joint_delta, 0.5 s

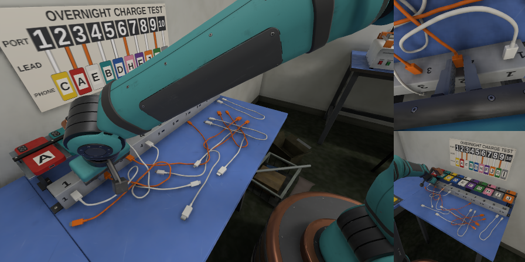R joints 0 9 110 -27 40 51, 788 -68 45, 39 -30 -87, 55 83 -4, 15. Camera 526 227 403, 4 -80 -59, -100 -4 -2

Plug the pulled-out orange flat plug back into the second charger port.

R499494501493497507515
